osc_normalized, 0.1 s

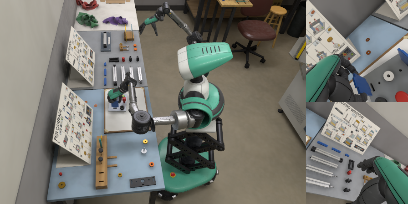R 404 -460 328, 0 1 -100, 100 0 0, 96, tips 15 -12 123, 21 106 124, 4 106 125, -13 107 122, -28 104 102. L 554 17 87, 0 0 -100, -99 -15 0, 27, tips 15 -18 124, 14 -75 125, 6 -44 63, -10 -42 56, -22 -41 51. Base. Camera 242 1089 1286, 4 -68 -73, -99 -12 6

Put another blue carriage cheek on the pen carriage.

[0.000, 0.000, 0.000, 0.000, 0.000, 0.000, -1.00, 0.000, 0.000, 0.000, 0.000, 0.000, 0.000, 0.000, 0.000, 0.000, 0.000, 0.000, 0.000, 0.000, 0.000, 0.000, 0.000, 0.000, 0.000, 0.000, 0.000, 0.000, 0.76, 0.000, 0.000, 0.000, 0.000, 0.000, 0.000, 0.000, 0.000, 0.000, 0.000, 0.000, 0.000, 0.000, 0.000, 0.000, 0.000, 0.000, 0.000]
